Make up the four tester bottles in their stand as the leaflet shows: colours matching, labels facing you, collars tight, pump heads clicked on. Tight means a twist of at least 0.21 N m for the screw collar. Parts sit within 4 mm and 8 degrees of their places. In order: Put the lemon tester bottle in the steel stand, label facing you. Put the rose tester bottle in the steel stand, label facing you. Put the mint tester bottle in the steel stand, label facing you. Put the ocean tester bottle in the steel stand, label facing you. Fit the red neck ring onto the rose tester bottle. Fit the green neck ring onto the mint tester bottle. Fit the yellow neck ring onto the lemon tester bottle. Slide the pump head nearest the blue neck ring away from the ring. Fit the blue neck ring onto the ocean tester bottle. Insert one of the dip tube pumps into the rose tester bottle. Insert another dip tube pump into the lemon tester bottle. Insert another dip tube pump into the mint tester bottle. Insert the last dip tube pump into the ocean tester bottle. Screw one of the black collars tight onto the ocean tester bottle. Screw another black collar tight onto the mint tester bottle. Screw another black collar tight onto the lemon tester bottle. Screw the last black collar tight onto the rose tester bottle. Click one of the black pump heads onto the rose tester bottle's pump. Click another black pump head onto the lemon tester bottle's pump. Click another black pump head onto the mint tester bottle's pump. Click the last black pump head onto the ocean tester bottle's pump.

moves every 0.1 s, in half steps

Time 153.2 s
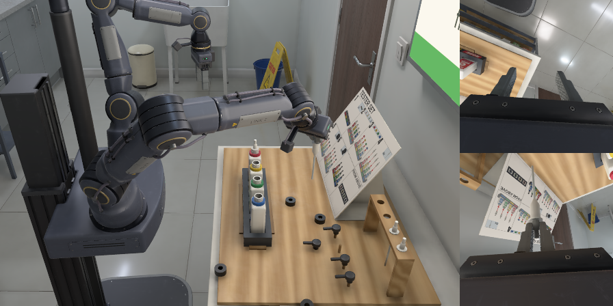C533 R554651509537573557415501553011e464600436 L471657612500600500468500595067e395583604

R398500569500462502500
R400500567502462500500
R398500569502462500500
R400500567500464500500
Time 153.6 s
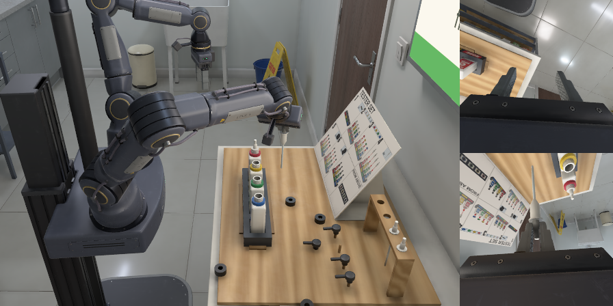C533 R533651523520573566404501528011e461599435 L471657612500600500468500595067e395583604

R402498566500464500500
R428502546500474500500
R457504528500484502500e512508499
R482502510500492502500
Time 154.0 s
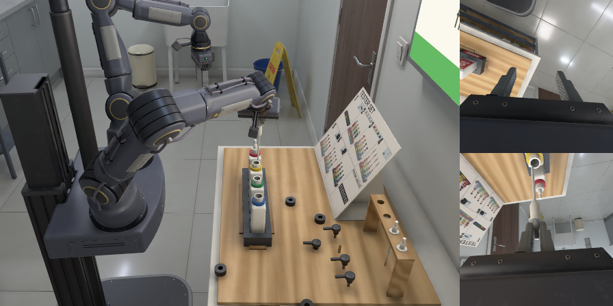C533 R517652534507573568400500509011e462598436 L471657612500600500468500595067e395583604

hold
hold
R498498500
hold
R498502500
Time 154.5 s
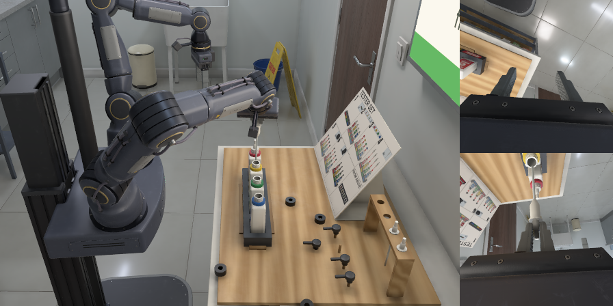C533 R517652534505573568400500508011e462599436 L471657612500600500468500595067e395582604

R498506498
R498520498
R498542498
R498560498
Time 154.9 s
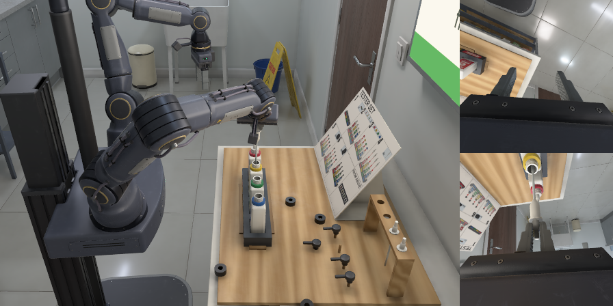C533 R517658534505573568400500508011e464600435 L471657612500600500468500595067e395582604

R498564498
R498564498
R498564498
R498556498
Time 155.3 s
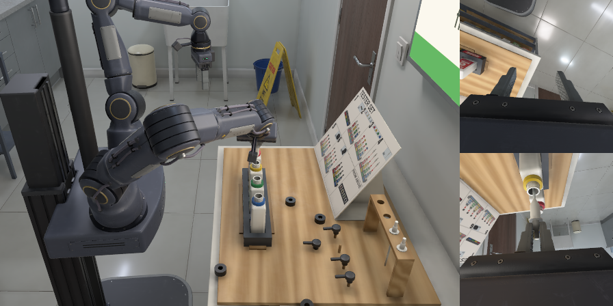C533 R517672534505573568400500508011e468605434 L471657612500600500468500595067e395582604

R498538498
R498526498
R498522500
R498524500
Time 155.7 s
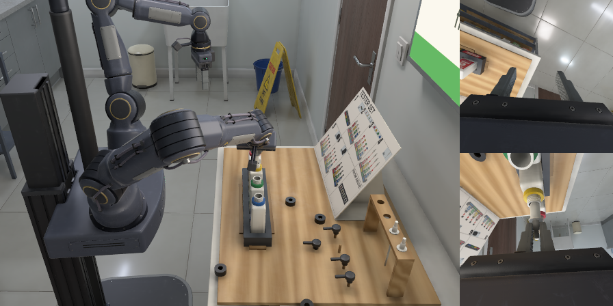C533 R517679534505573568400500508011e471607434 L471657612500600500468500595067e395582604

R500524498
R498524498
R498522498
R498518500
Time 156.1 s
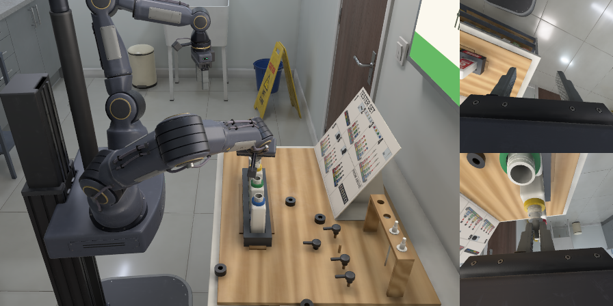C533 R517684534505573568400500508011e473610434 L471657612500600500468500595067e395582604

R498514500
R498508500
hold
hold
R498498498
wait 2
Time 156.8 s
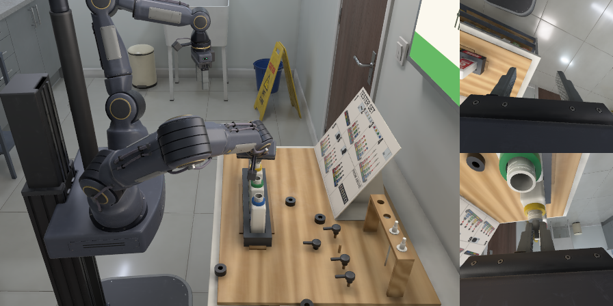C533 R517685534505573568400500508011e474610434 L471657612500600500468500595067e395582604

R498498500500500500512
hold
hold
hold
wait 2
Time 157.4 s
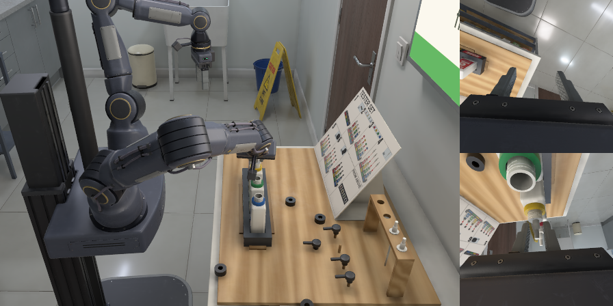C533 R517685534505573568400500508023e474610434 L471657612500600500468500595067e395582604

R500474498
R505450493500504500500
R529444473500516498500
R555452451502526500503
